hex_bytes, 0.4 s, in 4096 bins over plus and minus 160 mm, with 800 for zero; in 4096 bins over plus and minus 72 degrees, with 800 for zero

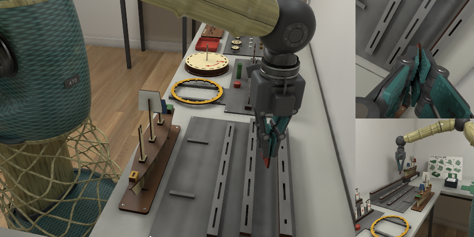R 171 405 510, 1 100 -1, 100 -1 7, 3. Base. Camera 591, -1 56 83, 100 1 0

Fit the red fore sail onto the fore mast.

A0938165F7FD801466FFF800800800
